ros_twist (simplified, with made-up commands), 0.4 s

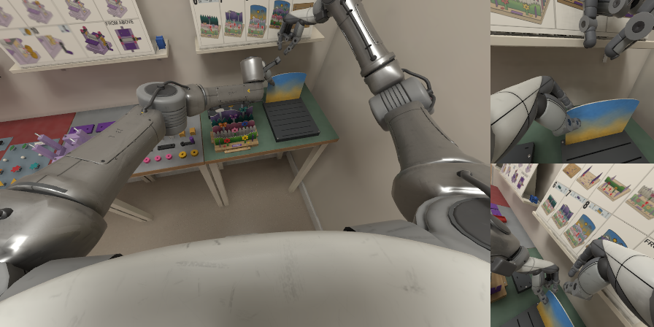R 815 -235 292, 9 23 -97, 77 61 21, 4, tips 16 36 134, 17 65 135, 7 47 80, -11 43 71. L 833 -211 148, 18 -59 -78, -98 -17 -10, 4, tips 16 -36 134, 17 -65 136, 7 -47 80, -11 -44 71. Base. Camera 125 -10 620, 50 -5 -87, -11 -99 0

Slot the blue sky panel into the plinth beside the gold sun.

right_twist: {linear: {x: 0.000, y: 0.000, z: 0.000}, angular: {x: 0.00, y: 0.00, z: 0.00}}
right_gripper: {position: 0.004}
right_thumb: {thumb_x: 0.000, thumb_y: 0.000, thumb_z: 0.000}
right_index: {index_x: 0.000, index_y: 0.000, index_z: 0.000}
right_middle: {middle_x: 0.000, middle_y: 0.000, middle_z: 0.000}
right_ring: {ring_x: 0.000, ring_y: 0.000, ring_z: 0.000}
left_twist: {linear: {x: 0.000, y: 0.001, z: 0.000}, angular: {x: 0.00, y: 0.00, z: 0.00}}
left_gripper: {position: 0.002}
left_thumb: {thumb_x: 0.000, thumb_y: -0.004, thumb_z: 0.000}
left_index: {index_x: 0.000, index_y: 0.006, index_z: 0.000}
left_middle: {middle_x: 0.000, middle_y: 0.000, middle_z: 0.000}
left_ring: {ring_x: 0.000, ring_y: 0.000, ring_z: 0.000}
cmd_vel: {linear: {x: 0.000, y: 0.000}, angular: {z: 0.000}}
